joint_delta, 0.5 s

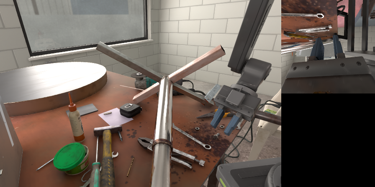R joints 16 36 122 36 61 6, 252 -16 864, -31 61 -72, -80 -58 -15, 26. Camera -97 231 1133, 91 -8 -40, -11 -99 -4

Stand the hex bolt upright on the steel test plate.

R547657296485642608500
